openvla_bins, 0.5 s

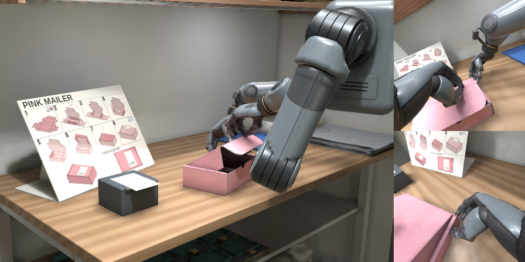R 82 69 1589, 4 87 -48, -89 26 38, 31, tips 17 23 124, 26 71 124, 6 70 124, -15 71 121. L 148 9 1446, -8 81 58, 82 38 -43, 4, tips 19 -45 117, 24 -56 121, 6 -76 123, -15 -73 120. Base. Camera 1292, 1 -97 -23

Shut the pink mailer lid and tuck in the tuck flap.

128 128 128 128 128 128 82 128 128 128 128 128 128 128 128 128 128 128 128 124 130 130 171 129 161 79 125 155 138 129 113 133 128 130 130 128 129 129 128 128 128
